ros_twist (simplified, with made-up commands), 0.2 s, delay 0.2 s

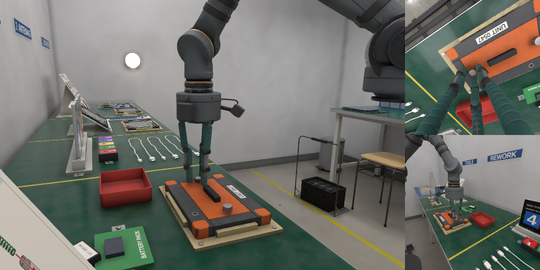R 578 -28 42, 0 0 -100, -77 63 0, 27. Base. Camera 398 581 286, 26 -94 -22, -96 -27 0

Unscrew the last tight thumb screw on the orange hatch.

twist: {linear: {x: 0.000, y: 0.000, z: 0.000}, angular: {x: 0.01, y: 0.00, z: -2.09}}
gripper: {position: 0.027}
cmd_vel: {linear: {x: 0.000, y: 0.000}, angular: {z: 0.00}}
